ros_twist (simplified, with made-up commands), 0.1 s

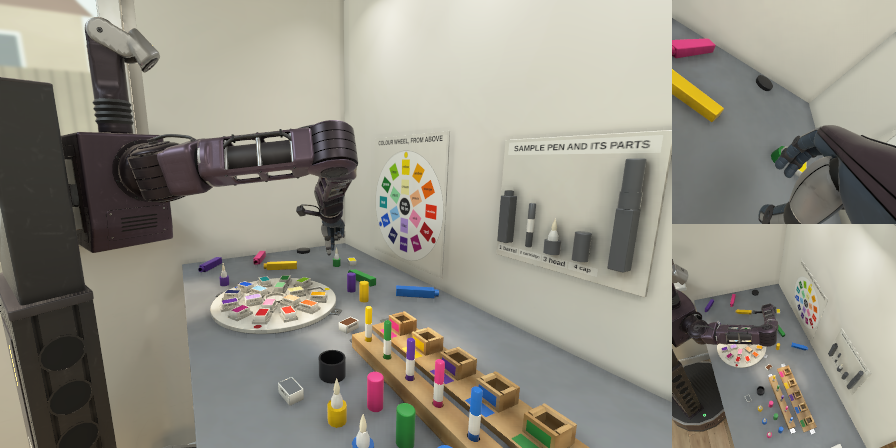R 520 -162 85, 2 -1 -100, 79 62 1, 36, tips 12 15 104, 20 63 105, 5 64 106, -9 34 55, -18 32 50. Base. Camera -195 -814 349, 74 65 -19, 66 -75 -1

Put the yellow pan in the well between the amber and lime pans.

twist: {linear: {x: 0.082, y: 0.009, z: -0.002}, angular: {x: 0.00, y: 0.01, z: -0.71}}
gripper: {position: 0.036}
thumb: {thumb_x: 0.000, thumb_y: 0.000, thumb_z: 0.000}
index: {index_x: 0.000, index_y: 0.000, index_z: 0.000}
middle: {middle_x: 0.000, middle_y: 0.000, middle_z: 0.000}
ring: {ring_x: 0.000, ring_y: 0.000, ring_z: 0.000}
little: {little_x: 0.000, little_y: 0.000, little_z: 0.000}
cmd_vel: {linear: {x: 0.000, y: 0.000}, angular: {z: 0.00}}
